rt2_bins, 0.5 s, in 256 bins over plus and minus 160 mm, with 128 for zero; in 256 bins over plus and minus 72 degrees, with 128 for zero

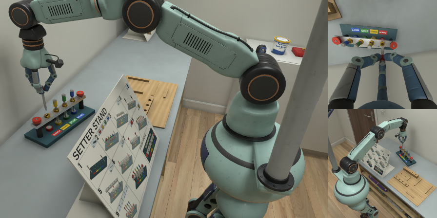R 681 15 199, -1 0 -100, 65 76 -1, 9, tips 0 -12 146, 11 6 146, -12 7 146. Base. Camera 172 728 688, 10 -83 -56, -98 -18 10

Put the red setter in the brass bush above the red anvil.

0 128 128 120 128 128 128 255 128 128 128 128 128 128 128 128 128 128 128 128
